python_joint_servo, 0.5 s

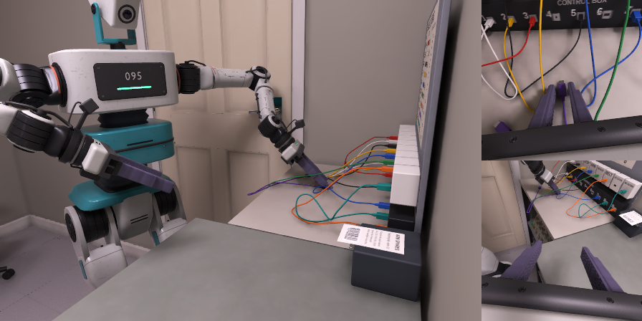R joints 125 58 -147 125 -10 17 -91, 400 -81 966, 18 82 -54, 98 -21 0, 80. L joints 84 84 -119 121 18 -58 101, 460 481 828, 60 36 -71, 52 -86 0, 26. Torso joints 354. Base. Camera 1013 -391 1193, -71 64 -27, 68 73 -4
right.servo_j([2.175, 1.020, -2.565, 2.183, -0.177, 0.296, -1.585])
right.gripper.move(0.080)
left.servo_j([1.463, 1.461, -2.072, 2.104, 0.307, -1.021, 1.765])
left.gripper.move(0.026)
torso.move(0.354)
base.move(0.000, 0.000, 0.000)

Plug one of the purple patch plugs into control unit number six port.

left.servo_j([1.442, 1.438, -2.077, 2.069, 0.287, -1.001, 1.790])
left.gripper.move(0.000)
base.move(0.000, 0.000, -0.001)
